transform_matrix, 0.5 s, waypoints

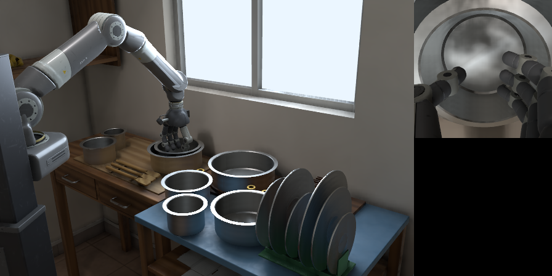R 645 -291 84, 0 0 -100, 57 82 0, 52, tips 0 -39 176, 30 37 178, 0 37 178, -30 36 178. Base. Camera -953 -818 721, 91 23 -34, 23 -97 -4
matrix: -0.824 0.567 -0.003 0.645 0.567 0.824 0.003 -0.291 0.004 0.001 -1.000 0.084; gripper: 0.052; thumb: 0.000 -0.039 0.176; index: 0.030 0.037 0.178; middle: 0.000 0.037 0.178; ring: -0.030 0.036 0.178
base: 0.000 0.000 0.000

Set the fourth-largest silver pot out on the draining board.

matrix: -0.830 0.558 0.006 0.644 0.558 0.830 -0.005 -0.291 -0.008 0.000 -1.000 0.047; gripper: 0.053; index: 0.030 0.037 0.179; ring: -0.030 0.037 0.179
